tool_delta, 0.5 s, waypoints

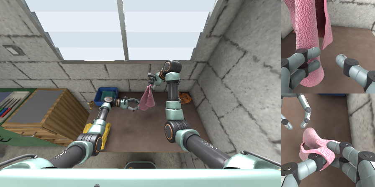R 73 496 482, -40 88 27, 6 -27 96, 0, tips 0 -3 141, 12 5 144, -12 4 143. L -21 658 423, 95 31 10, 10 0 -99, 24, tips 0 21 146, 12 -20 146, -12 -20 146. Base. Head 0 50. Camera 858, 0 77 64, 100 0 0

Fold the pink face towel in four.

R500500500500500500500t500520486i500482490m500484492 L500500500500500500501t500500500i500500500m500500500 B500500500 E500500
